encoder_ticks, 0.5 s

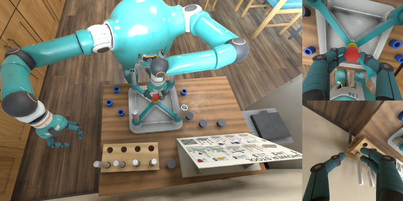R joints 3 92 47 105 97 -88 -92, 459 -477 205, 30 11 -95, -35 94 0, 36, tips 0 -27 145, 12 27 147, -12 27 147. L joints 132 33 -81 110 -79 84 6, 368 -69 143, 0 0 -100, -16 -99 0, 30, tips 0 25 145, 12 -23 146, -12 -22 146. Torso joints 313. Base. Camera 669 -243 787, -40 20 -89, 38 92 4
2082,3100,2585,3244,3154,1043,1002,36,0,-27,145,12,27,147,-12,27,147,3549,2421,1130,3296,1147,3000,2113,30,0,25,145,12,-23,146,-12,-22,146,313,0,0,2048

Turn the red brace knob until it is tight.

2081,3100,2582,3244,3153,1046,1002,37,0,-27,145,12,27,146,-12,27,147,3508,2413,1173,3293,1115,3040,1359,15,0,-5,131,12,1,137,-12,-2,138,315,0,0,2048
